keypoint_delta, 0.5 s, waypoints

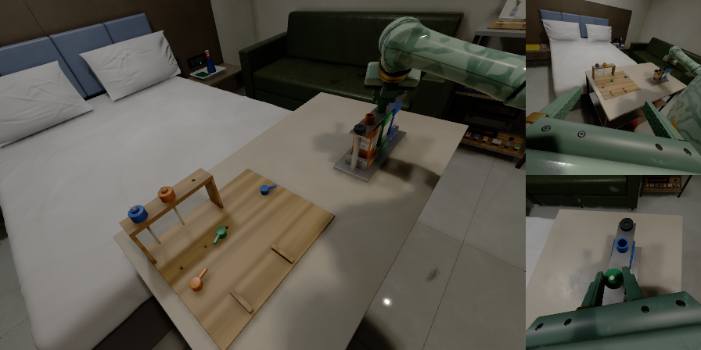R 298 318 630, 21 79 57, 94 0 -35, 31. L -18 84 -228, -25 35 90, 97 6 25, 110. Base. Camera 509, -8 67 74, 99 12 0

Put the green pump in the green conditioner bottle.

R500508501508501495489501502 L500500500 B500500500
